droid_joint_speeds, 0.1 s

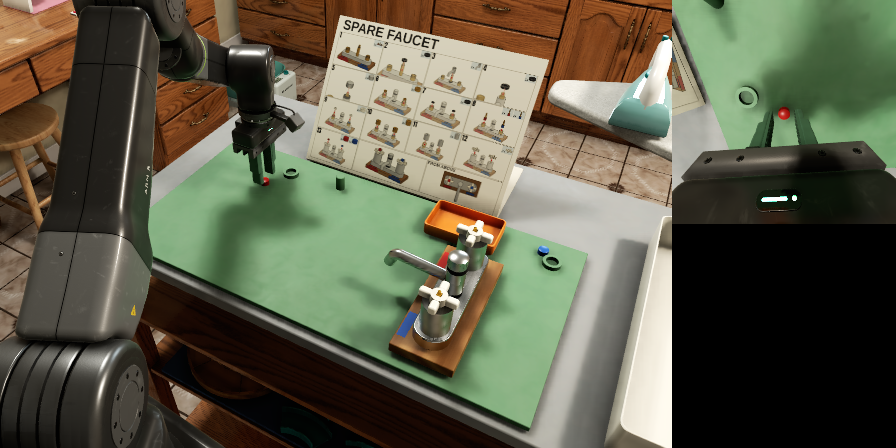R joints -30 63 58 0 59 116, 652 266 40, 0 0 -100, -100 -7 0, 30. Torso joints 491. Base. Camera -39 -360 715, 63 41 -66, 55 -84 0

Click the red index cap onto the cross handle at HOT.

[0.00, 0.04, 0.04, 0.00, -0.09, 0.00, 0.73, 0.000, 0.000, 0.000, 0.00]
